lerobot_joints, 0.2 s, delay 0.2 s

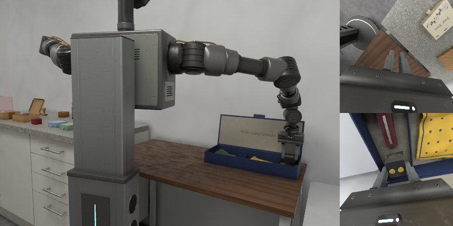R joints 81 65 -117 61 -51 11 108, 474 -673 69, 10 -3 -99, 28 96 0, 47. L joints 117 56 -123 128 -73 6 83, 410 370 253, 0 0 -100, 96 26 0, 15. Torso joints 804. Base. Camera -836 -440 420, 95 28 -12, 28 -96 2
{"right_j1.pos": 81.2, "right_j2.pos": 65.2, "right_j3.pos": -117.1, "right_j4.pos": 60.8, "right_j5.pos": -51.0, "right_j6.pos": 11.0, "right_j7.pos": 107.5, "right_grip.pos": 43, "left_j1.pos": 117.1, "left_j2.pos": 56.0, "left_j3.pos": -122.6, "left_j4.pos": 127.6, "left_j5.pos": -73.5, "left_j6.pos": 6.1, "left_j7.pos": 83.4, "left_grip.pos": 13, "t1.pos": 804.3, "forward.pos": 0.0, "left.pos": 0.0, "turn_left.pos": 0.0}

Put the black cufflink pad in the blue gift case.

{"right_j1.pos": 80.7, "right_j2.pos": 65.1, "right_j3.pos": -117.0, "right_j4.pos": 60.7, "right_j5.pos": -50.7, "right_j6.pos": 10.9, "right_j7.pos": 107.7, "right_grip.pos": 34, "left_j1.pos": 117.1, "left_j2.pos": 56.0, "left_j3.pos": -122.6, "left_j4.pos": 127.6, "left_j5.pos": -73.5, "left_j6.pos": 6.1, "left_j7.pos": 83.4, "left_grip.pos": 13, "t1.pos": 804.3, "forward.pos": 0.0, "left.pos": 0.0, "turn_left.pos": 0.0}
